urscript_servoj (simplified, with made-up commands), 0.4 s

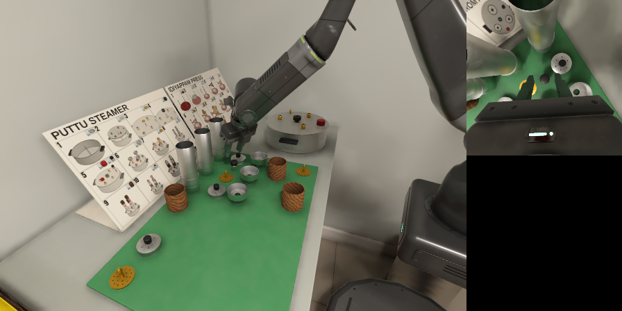R joints -15 50 84 -24 29 52, 677 59 84, 36 -11 -93, -29 -96 0, 43. Torso joints 457. Base. Camera 254 604 468, 53 -68 -50, -80 -59 -4
servoj([-0.2627, 0.8752, 1.4716, -0.4215, 0.5012, 0.9010])
rq_move(156)
set_torso([0.457])
set_base([0.000, 0.000, 0.0000])

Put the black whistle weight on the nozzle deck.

servoj([-0.2609, 0.9121, 1.4847, -0.4617, 0.4558, 0.9451])
set_base([0.000, 0.000, -0.0004])
